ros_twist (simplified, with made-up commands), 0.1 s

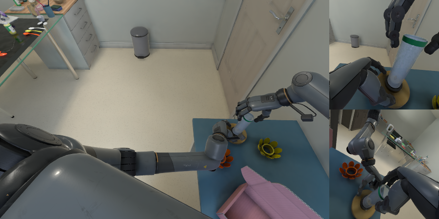R 567 -148 156, 1 1 -100, -20 98 1, 51, tips 16 13 124, 27 81 125, 6 81 125, -16 81 121. L 553 -122 28, 38 -61 -69, -81 -58 7, 43, tips 18 -5 124, 27 -84 125, 6 -45 67, -13 -42 59. Base. Head 25 55. Camera 112 31 699, 52 24 -82, 42 -91 0

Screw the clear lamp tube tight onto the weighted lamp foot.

right_twist: {linear: {x: 0.000, y: 0.000, z: 0.000}, angular: {x: -0.01, y: -0.05, z: 1.83}}
right_gripper: {position: 0.052}
right_thumb: {thumb_x: 0.000, thumb_y: 0.000, thumb_z: 0.000}
right_index: {index_x: 0.000, index_y: 0.000, index_z: 0.000}
right_middle: {middle_x: 0.000, middle_y: 0.000, middle_z: 0.000}
right_ring: {ring_x: 0.000, ring_y: 0.000, ring_z: 0.000}
left_twist: {linear: {x: 0.000, y: 0.000, z: 0.000}, angular: {x: 0.00, y: 0.00, z: 0.00}}
left_gripper: {position: 0.028}
left_thumb: {thumb_x: 0.000, thumb_y: 0.000, thumb_z: 0.000}
left_index: {index_x: 0.000, index_y: 0.000, index_z: 0.000}
left_middle: {middle_x: 0.000, middle_y: 0.000, middle_z: 0.000}
left_ring: {ring_x: 0.000, ring_y: 0.000, ring_z: 0.000}
cmd_vel: {linear: {x: 0.000, y: 0.000}, angular: {z: 0.00}}
head: {pan: 0.00, tilt: 0.00}
